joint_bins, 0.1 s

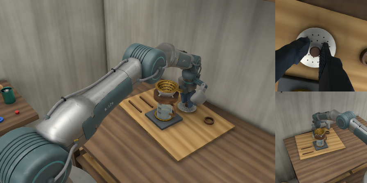R joints -10 74 43 -4 52 -157, 821 120 39, 18 -3 -98, -19 -98 -1, 24. Torso joints 262. Base. Camera -36 -382 757, 58 59 -56, 72 -69 2

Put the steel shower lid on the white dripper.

128 128 128 128 128 128 1 128 128 128 128
